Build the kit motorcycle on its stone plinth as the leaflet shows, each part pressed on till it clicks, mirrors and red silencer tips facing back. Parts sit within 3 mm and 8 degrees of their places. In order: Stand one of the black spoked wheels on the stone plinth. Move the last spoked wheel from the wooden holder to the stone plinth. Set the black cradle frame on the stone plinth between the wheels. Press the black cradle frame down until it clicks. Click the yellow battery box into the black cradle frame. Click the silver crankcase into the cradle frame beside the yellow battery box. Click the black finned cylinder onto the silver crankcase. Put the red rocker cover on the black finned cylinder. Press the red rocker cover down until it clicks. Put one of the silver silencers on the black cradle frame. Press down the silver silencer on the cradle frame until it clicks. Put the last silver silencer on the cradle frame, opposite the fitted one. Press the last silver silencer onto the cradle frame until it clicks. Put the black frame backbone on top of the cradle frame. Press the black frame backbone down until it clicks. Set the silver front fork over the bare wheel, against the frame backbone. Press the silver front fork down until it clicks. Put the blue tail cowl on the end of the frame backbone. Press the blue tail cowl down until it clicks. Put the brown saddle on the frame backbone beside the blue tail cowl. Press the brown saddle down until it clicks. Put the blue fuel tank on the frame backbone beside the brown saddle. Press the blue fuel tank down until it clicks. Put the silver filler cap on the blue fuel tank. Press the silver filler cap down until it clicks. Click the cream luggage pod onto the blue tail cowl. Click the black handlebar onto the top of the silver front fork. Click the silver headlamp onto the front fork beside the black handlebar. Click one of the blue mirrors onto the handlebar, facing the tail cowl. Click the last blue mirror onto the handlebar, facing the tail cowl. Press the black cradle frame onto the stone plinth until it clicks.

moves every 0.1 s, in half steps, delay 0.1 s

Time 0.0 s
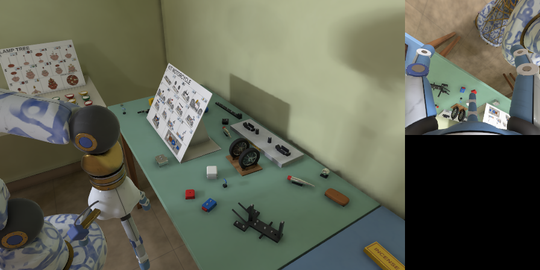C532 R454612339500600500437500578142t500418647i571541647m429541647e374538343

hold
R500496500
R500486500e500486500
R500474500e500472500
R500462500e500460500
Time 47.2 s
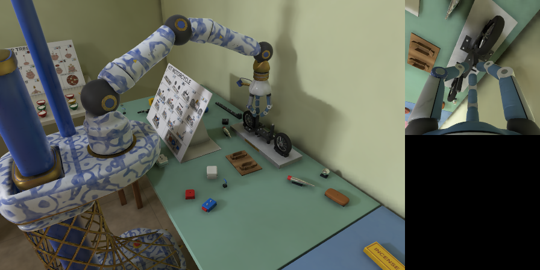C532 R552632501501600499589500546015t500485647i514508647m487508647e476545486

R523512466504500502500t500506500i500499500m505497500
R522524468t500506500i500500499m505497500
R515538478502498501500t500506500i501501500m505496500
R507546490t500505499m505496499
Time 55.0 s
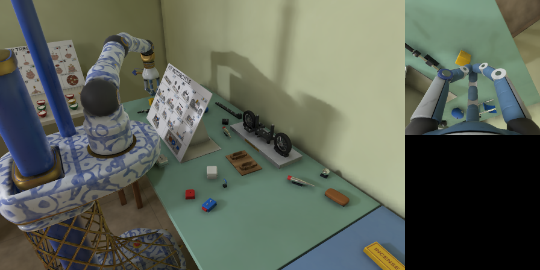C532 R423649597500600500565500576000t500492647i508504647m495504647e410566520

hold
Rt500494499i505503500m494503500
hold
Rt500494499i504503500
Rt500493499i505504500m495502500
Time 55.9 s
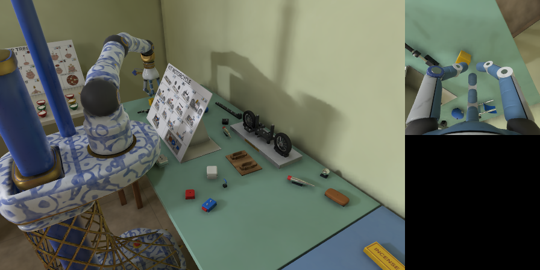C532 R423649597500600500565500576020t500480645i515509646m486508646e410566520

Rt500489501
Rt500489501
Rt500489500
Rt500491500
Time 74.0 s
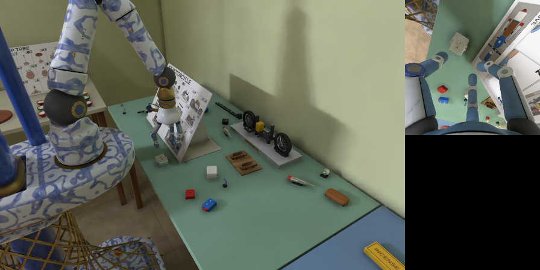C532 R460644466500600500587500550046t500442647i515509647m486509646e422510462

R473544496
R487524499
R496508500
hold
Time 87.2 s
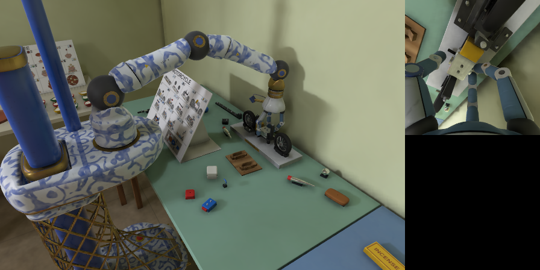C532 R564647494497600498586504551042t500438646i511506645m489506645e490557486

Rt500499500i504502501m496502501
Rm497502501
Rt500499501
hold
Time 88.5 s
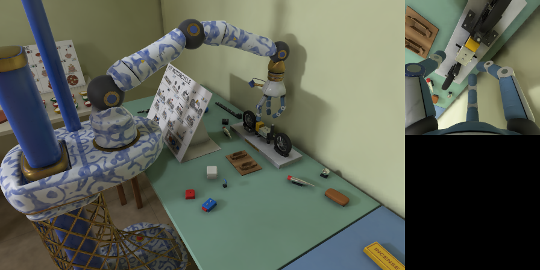C532 R561627498498600498582503557048t500438647i515508646m485509646e484545486

R430494578502456501500e445460542
R417518591502448501500e441466545
R409530599502446501500e443474542
R409532599503444499500e445480538
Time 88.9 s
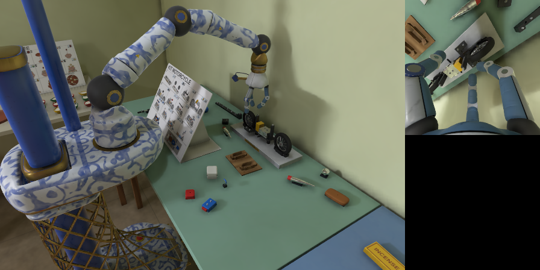C532 R544629516498600499558501582048t500438647i515508646m485509646e472537495

R409534599503444499500
R411536595503446499500
R423548583501454498500
R439560569500464500500
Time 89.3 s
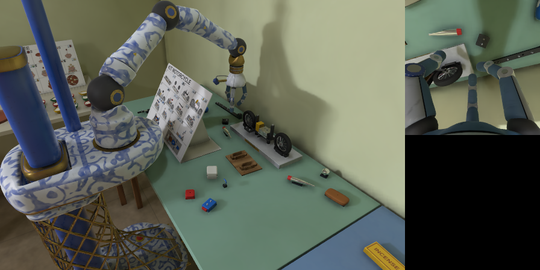C532 R526637535500600500523500597048t500438647i515508646m485509646e463536502

R462568544502476501500
R480566524502486501500
R491548509
R496530503
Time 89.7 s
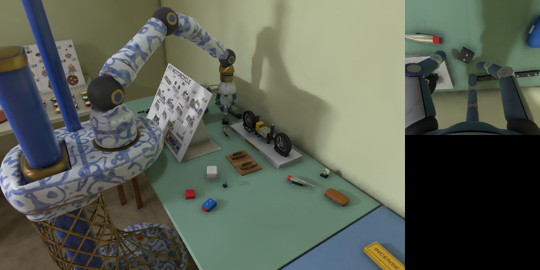C532 R520649542499600500511500599048t500438647i515508646m485509646e463541506

hold
R501504498
hold
hold
hold
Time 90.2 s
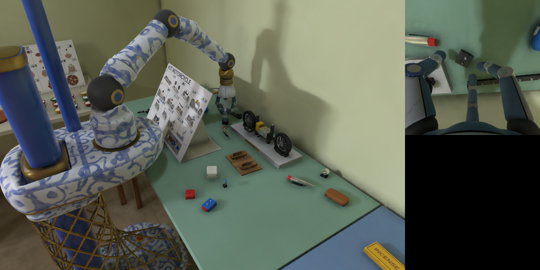C532 R520652542499600501511499599048t500438647i515508646m485509646e463543507

hold
Rt500515500
hold
hold
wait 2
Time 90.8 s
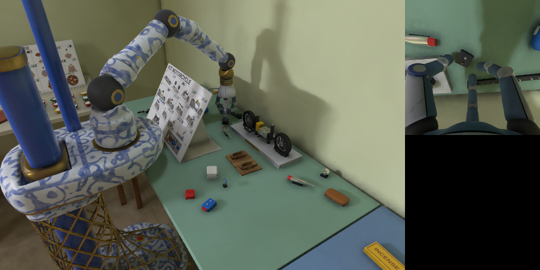C532 R520652542500600501511499599038t500453647i515508646m485509646e463543507

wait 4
R499506497
R500516496501502498500
R500528496
R499534497
R501530498498500499500e501520512
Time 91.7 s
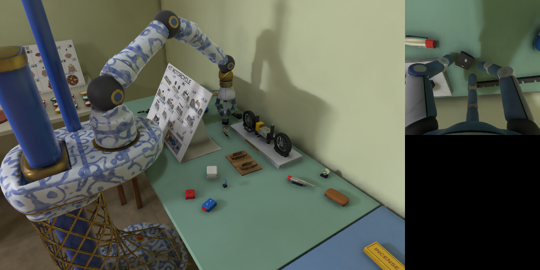C532 R520656541500600501512499599038t500453647i515508646m485509646e464545507

R501518498e500514509
R500506500500500500500e498506504
hold
hold
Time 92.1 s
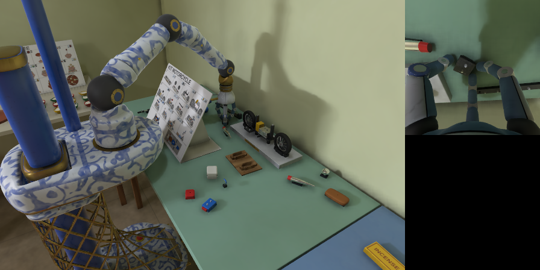C532 R520659541500600501512499599038t500453647i515508646m485509646e464547509

hold
Rt500505499i496498500m504498500
R500500500
Rt500505500i496498500m504497500
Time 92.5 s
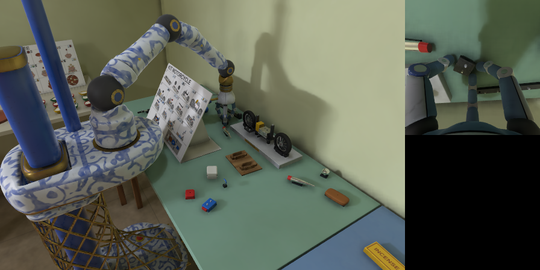C532 R520659541500600501512499599033t500456646i513507647m487508647e464547509

Rt500505500i496498500m504497500
Ri496498500m504497500
Rt500505500i496498500m505498500
Rt500499500i495497500m501500500
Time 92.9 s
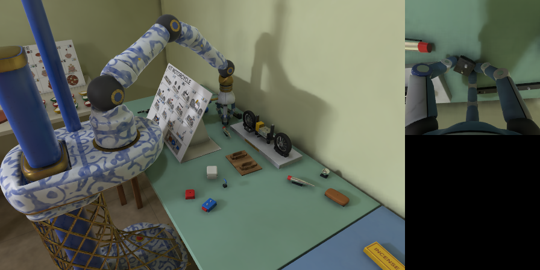C532 R520659541500600501512499599025t500460647i509506647m491505647e464547509

Rt500499500i495497500
Rt500504499i496497497m505496497
Rt500510498i491494493m511493493
Rt500516497i486491489m517490489
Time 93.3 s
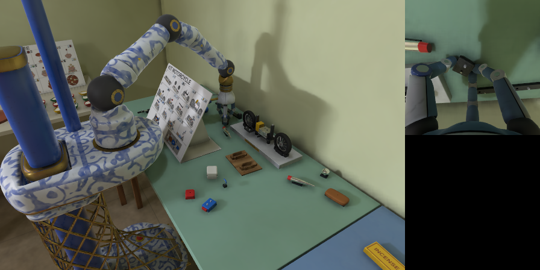C532 R520659541500600501512499599022t500459647i506504647m492504646e464547509

Rt500515496i486491489
R500498500
R500490500i486491490
R500476500
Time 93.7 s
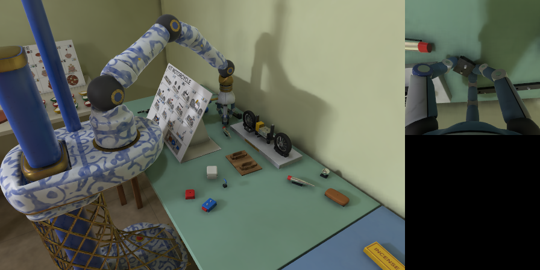C532 R520659541500600501512499599019t500461646i506504645m495504645e464547509

R499452497
R503430495500502500500
R509416480500510500500
R519416460500518500500
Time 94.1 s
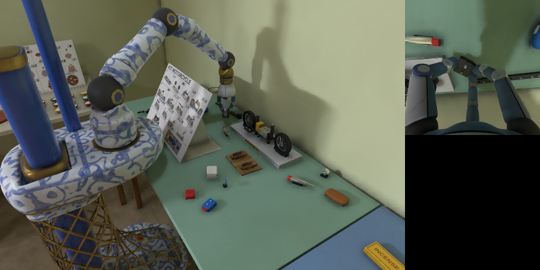C532 R521648540500600501513499599019t500461646i506504645m495504645e462541507

R531432435500528500500
R544448415500538500500
R559462402499546502500e521484470
R570468398498550499500
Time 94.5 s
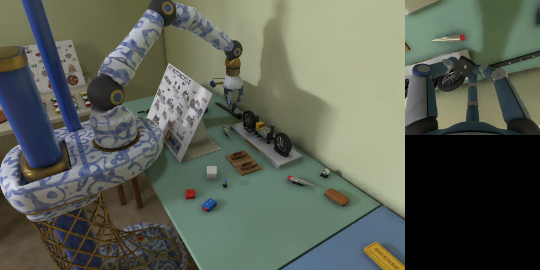C532 R528634526501600501535498594019t500461646i506504645m495504645e462532499

R579470402498550499500
R585470408498550499500
R591474415500550500500
R592482426501546498500
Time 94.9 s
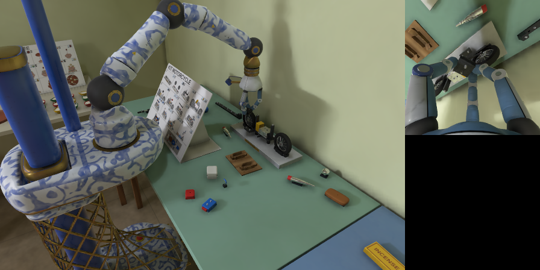C532 R545628506501600500567499575019t500461646i506504645m495504645e470532493

R581502441499538497500
R564524457499530497500
R541544475501518498500
R521550488501508498500e522538501
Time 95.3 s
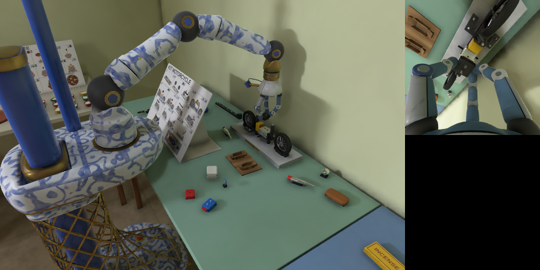C532 R562631494501600500584499554019t500461646i506504645m495504645e484544486

R507540494
R502526501
hold
hold
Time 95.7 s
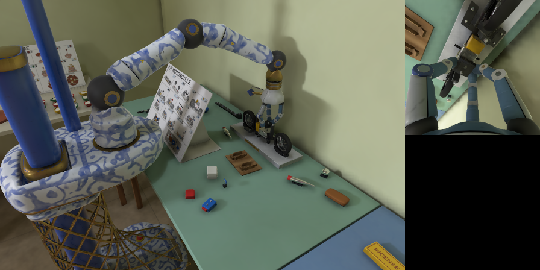C532 R563638494502600500585499553019t500461646i506504645m495504645e485548487

hold
R498506499500502500500
R501512498
R501512498500502500500
R501508498
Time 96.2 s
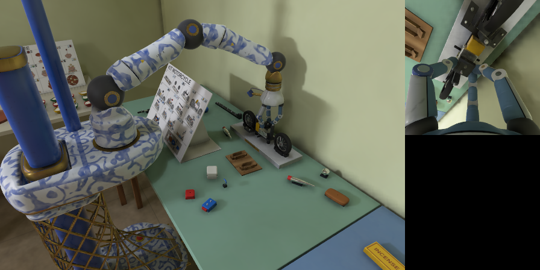C532 R563639494502600500585499552019t500461646i506504645m495504645e486549487

R500506500
R500506500
R500508500
R500508500
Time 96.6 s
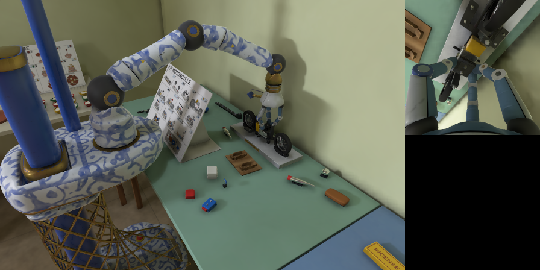C532 R563641494502600500585499552019t500461646i506504645m495504645e486550487

Rt500514497
hold
hold
R500506500t500521494i479487483m521487483
R500506500500500500500t500526492i474484478m526484478
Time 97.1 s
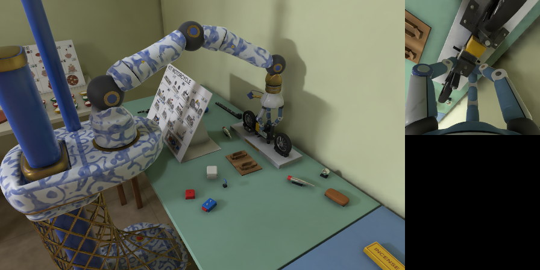C532 R563641494502600499585499552018t500461646i506504645m495504645e486550487

R500506500t500526491m526484477
R500508500
R500510500i474484478
R500514500
R500518500
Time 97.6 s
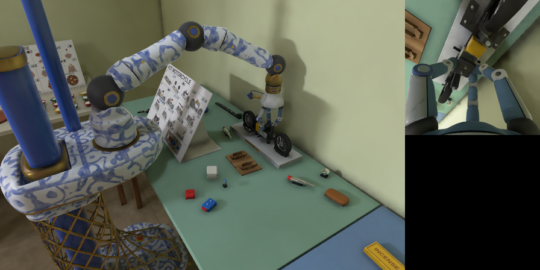C532 R563641493502600499585499552018t500462646i505504645m495504645e486550487

R500522500
R500526500
R500528500
R500528500i474484478
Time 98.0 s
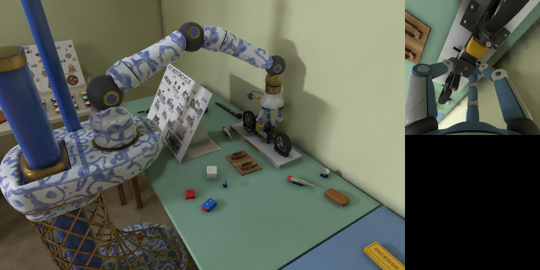C532 R563642493502600499585499552018t500462645i505504645m496504645e486551487

hold
hold
R500516500t500520495i479487484m521487484
R500506500t500516496i483489488m517489488
R500500500t500513498i486491491m514491491
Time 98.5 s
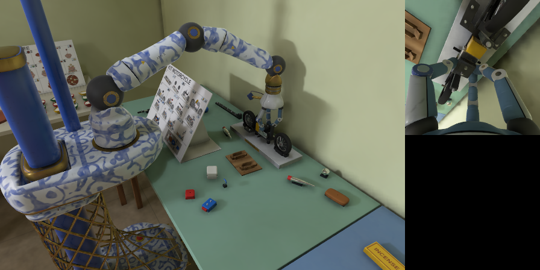C532 R563642493501600499585499552018t500462645i505504645m495504645e486550487

R498496499t500511498i488492492m512492492
R498496499t500510498i489493493m510493493
R500494500t500509498i490493494m509493494
Ri491494494
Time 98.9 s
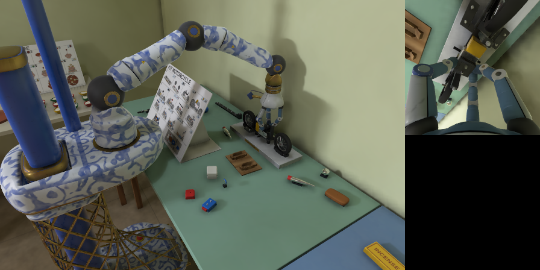C532 R563641493502600499585499552019t500461646i506505646m495505646e486550487

Rt500508499i492494495m508494495
hold
Rt500508498
Rt500494500i503500500m497500500
Rt500493501
Rt500492501
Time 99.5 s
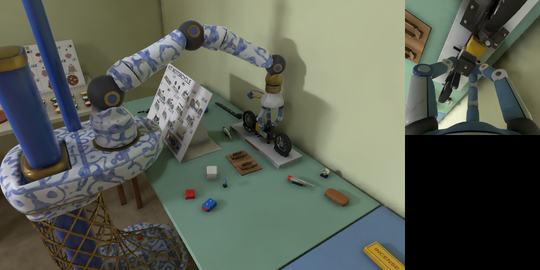C532 R563641494502600500585499552021t500460647i507505646m494505646e486549487

Rt500493500i503500500m497500500
R498500499i503500500
Rt500499499m497499500
Ri503499500m497499500
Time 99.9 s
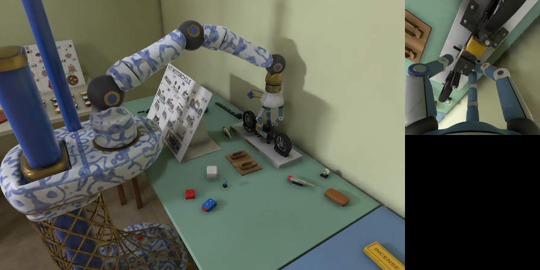C532 R563640493502600500585499552031t500451647i510506646m491506646e486549487

Ri503499500m497499500
Ri503499500m497499500
Ri503500500m497500500
hold
Ri502501500m498501500
hold
R500498500i502503501m497504501
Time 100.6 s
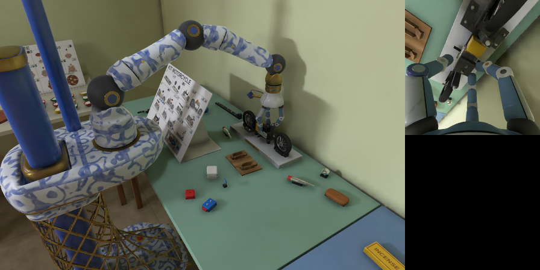C532 R563640493502600500585499552036t500452647i514507646m487506646e486549487

R500494500m498503501
R500484500i501501501m498502501
R498466499
R498450495
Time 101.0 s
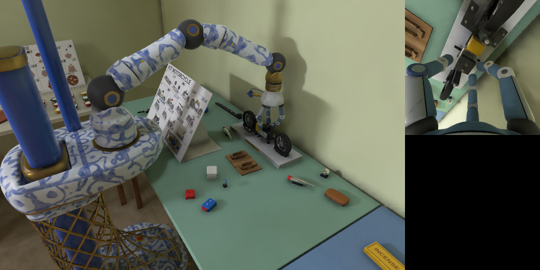C532 R562637493502600500585499552040t500452647i515509647m485509647e485547487

R491444481500502500500
R482448463499504502500
R468468441501508503500e476454489
R457490422502512501500
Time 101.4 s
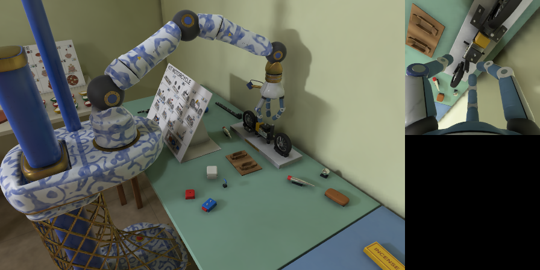C532 R560627488502600500586499550040t500452647i515509647m485509647e482541485

R445512406500514500500
R438524398499514502500
R431530397499514502500
R426530399499516502500
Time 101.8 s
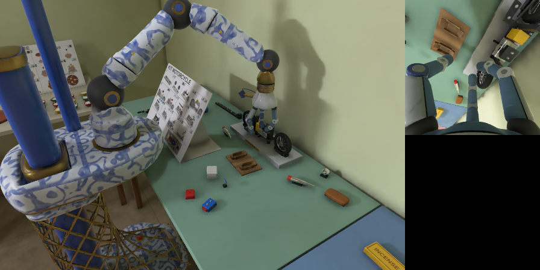C532 R547631466502600501591498540040t500452647i515509647m485509647e476528479

R420530403499516502500e487470472
R417532408499516502500e489474471
R413532413499516502500e489476466
R409532415499516502500e492476461
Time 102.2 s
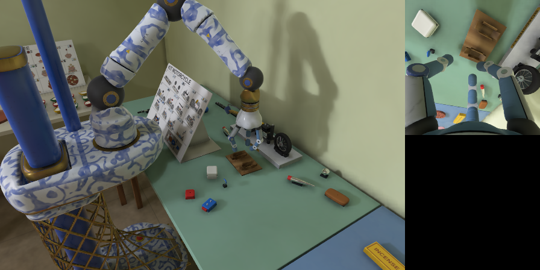C532 R529638446502600501596498529040t500452647i515509647m485509647e474522472

R405530420499516502500e493478459
R402530425499516502500e495480454
R400532426499516502500e498484448
R401532429499516502500e501488441
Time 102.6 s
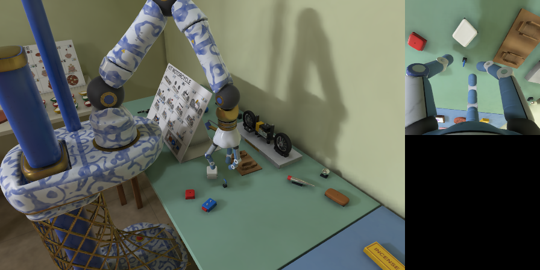C532 R512644432501600501598498520040t500452647i515509647m485509647e472518464

R403532439501514503500e502490439
R408532450501514503500
R424528464499510502500
R441524479499506502500
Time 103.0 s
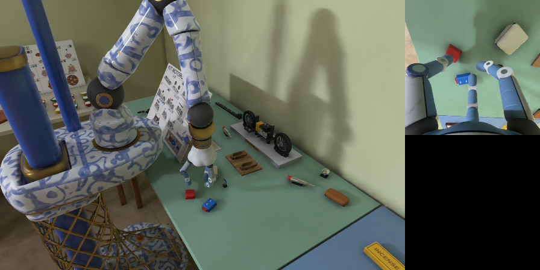C532 R492651419501600501600499509040t500452647i515509647m485509647e472516450

R465518490499504502500
R484514497
hold
R498502499
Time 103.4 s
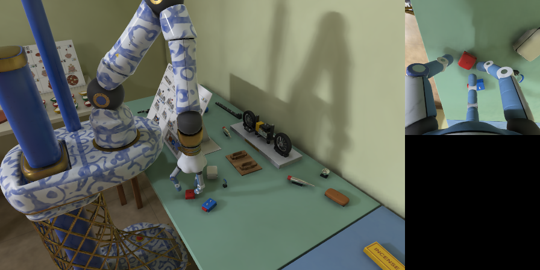C532 R486655417500600501600499507040t500452647i515509647m485509647e473516442

hold
hold
R504512500
R507526499500502500500
R507530499
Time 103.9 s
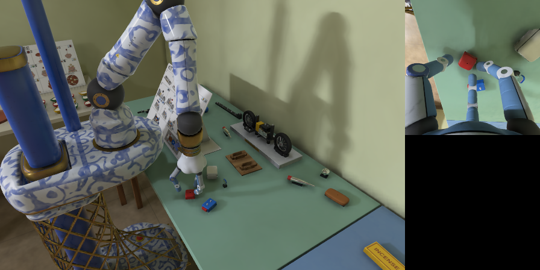C532 R486656417500600500600500507040t500452647i515509647m485509647e474517442

R503524499
R500512500
hold
Ri500500499
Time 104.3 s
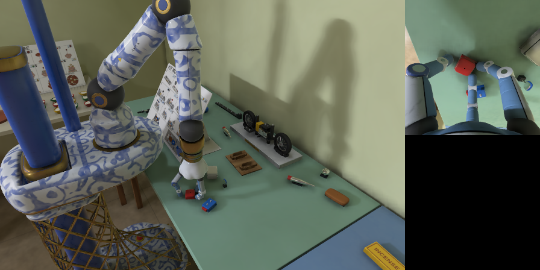C532 R487661417500600500600500506040t500452647i515508647m485509647e477520437

hold
Rt500503500i497498500m503498500
Rt500505500i496498500m505497500
Rt500505500
Rt500505500i495498500m505497500
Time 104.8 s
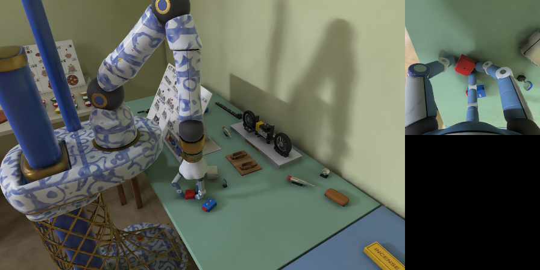C532 R487661417500600501600499506032t500456647i512507646m488507647e477520437

Rt500505500i496498500m505497500
Rt500505500i496498500m505497500
Rt500505500i496497500m505497500
Rt500499500i495497500m505497499
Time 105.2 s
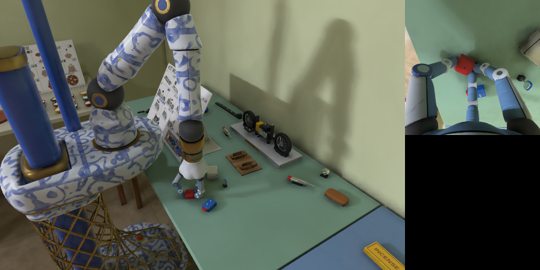C532 R487660417501600500600499506023t500460647i508505647m492505648e477520437

Rt500502499i497498498m504497497
Rt500508498i492495494m510494493
Rt500515497i486492490m515491489
Rt500516496i484491489m517490488
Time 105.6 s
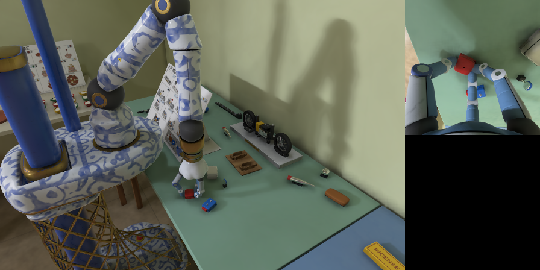C532 R487661417500600501600499506020t500460646i507503646m495504646e477520437

R500500500
R500498500
R502490501
R508480502
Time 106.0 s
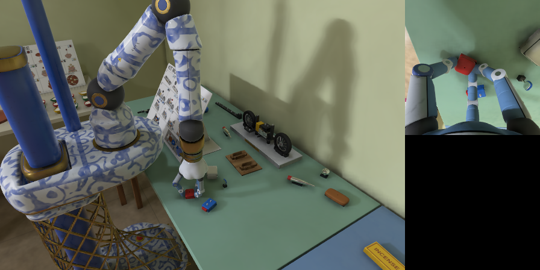C532 R487660417501600501600499506019t500461646i506504646m495504646e476519438

R524468509500498500500
R544460519500496500500
R561456540500492500500
R571458560500490500500
